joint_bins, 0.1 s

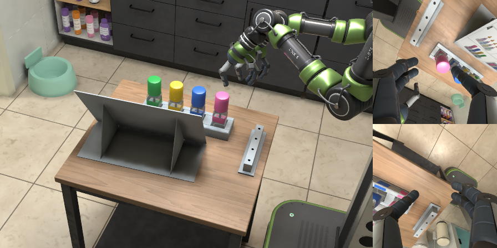R joints -4 -12 103 23 -57 142, 439 -161 153, 0 0 -100, -82 -57 0, 61, tips 0 -39 145, 12 39 146, -12 39 146. L joints -34 1 109 -34 -89 -122, 457 37 265, 0 -2 -100, 87 48 -1, 62, tips 0 40 145, 12 -39 147, -12 -39 147. Torso joints 844. Base. Camera 271 1389 1299, 19 -71 -68, -96 -29 4

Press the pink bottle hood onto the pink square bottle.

128 128 128 128 128 128 124 128 128 128 128 128 128 128 128 128 124 117 139 126 126 131 126 128 128 128 128 128 128 128 128 128 128 128 128 128
